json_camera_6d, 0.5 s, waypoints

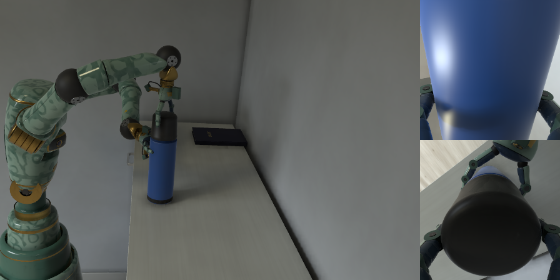R -126 -55 1198, -10 92 37, 37 -31 88, 66, tips 0 -38 97, 0 39 97. L -134 24 1232, 66 34 -67, 75 -18 64, 65, tips 0 36 97, 0 -40 97. Camera 1567, 9 -92 -38
{"right": {"position": [-0.126, -0.055, 1.198], "rotation": [-0.925, -0.225, 0.307, 0.368, -0.314, 0.875], "gripper": 0.066, "thumb": [0.000, -0.038, 0.097], "index": [0.000, 0.039, 0.097]}, "left": {"position": [-0.134, 0.024, 1.232], "rotation": [-0.097, 0.922, 0.374, 0.746, -0.182, 0.641], "gripper": 0.065, "thumb": [0.000, 0.036, 0.097], "index": [0.000, -0.040, 0.097]}}

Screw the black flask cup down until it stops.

{"right": {"position": [-0.126, -0.054, 1.198], "rotation": [-0.783, -0.307, 0.541, 0.614, -0.239, 0.753], "gripper": 0.051, "thumb": [0.000, -0.004, 0.091], "index": [0.000, -0.011, 0.081]}, "left": {"position": [-0.133, 0.024, 1.232], "rotation": [-0.094, 0.922, 0.375, 0.738, -0.189, 0.648], "gripper": 0.050, "thumb": [0.000, 0.002, 0.089], "index": [0.000, 0.011, 0.081]}}
